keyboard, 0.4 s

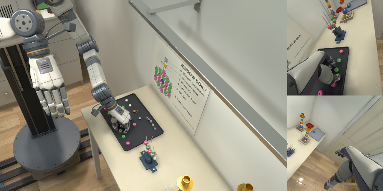R -216 601 523, 0 100 0, 47 0 -88, 96, tips 15 -12 123, 21 106 124, 4 106 125, -13 107 122, -28 104 102. L -52 1075 741, -3 100 -8, -93 0 36, 13, tips 15 -27 124, 15 -66 126, 7 -44 74, -10 -40 66, -21 -39 59. Camera 1095, 4 74 67, 100 -6 0

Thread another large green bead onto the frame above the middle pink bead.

L> x9 thumb 0 -7 0 index 1 8 0
